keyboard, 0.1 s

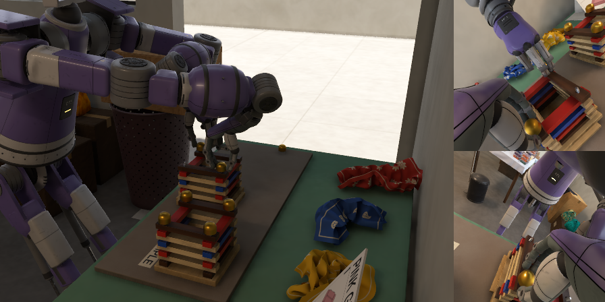R -10 491 1063, 0 100 0, -85 0 52, 27, tips 15 26 124, 24 68 125, 6 68 125, -10 40 66. L -68 492 1195, 0 100 0, -85 0 52, 25, tips 15 -27 124, 23 -67 125, 7 -68 125, -10 -41 58. Base. Camera 634, 0 39 92, 100 -1 0

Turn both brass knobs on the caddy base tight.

R> f1 s1 x3 thumb 0 2 0 index 0 -2 0 middle 0 -2 0 L> f1 x2 thumb 0 -2 0 index 1 2 -1 middle 0 1 -1 ring 0 1 8
